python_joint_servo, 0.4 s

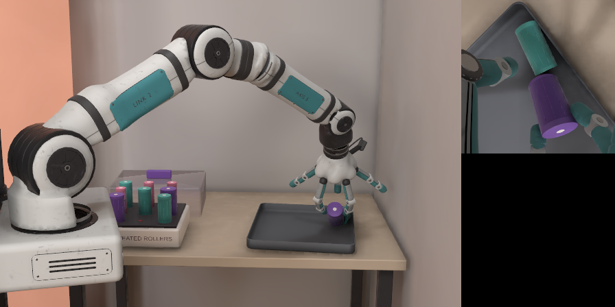R joints -23 55 64 22 44 127, 739 364 76, 19 37 -91, -42 -81 -41, 72, tips 0 -44 147, 113 -36 129, 26 35 147, -26 36 147, -113 -37 129. Torso joints 633. Base. Camera 84 -1135 554, 24 95 -22, 97 -25 0
arm.servo_j([-0.406, 0.961, 1.116, 0.389, 0.762, 2.214])
arm.gripper.move(0.072)
arm.move_thumb(0.000, -0.044, 0.147)
arm.move_index(0.113, -0.036, 0.129)
arm.move_middle(0.026, 0.035, 0.147)
arm.move_ring(-0.026, 0.036, 0.147)
arm.move_little(-0.113, -0.037, 0.129)
torso.move(0.633)
base.move(0.000, 0.000, 0.000)

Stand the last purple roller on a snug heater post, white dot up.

arm.servo_j([-0.401, 0.956, 1.136, 0.447, 0.725, 2.163])
arm.gripper.move(0.056)
arm.move_middle(0.022, 0.034, 0.147)
arm.move_ring(-0.022, 0.034, 0.146)
arm.move_little(-0.114, -0.037, 0.128)
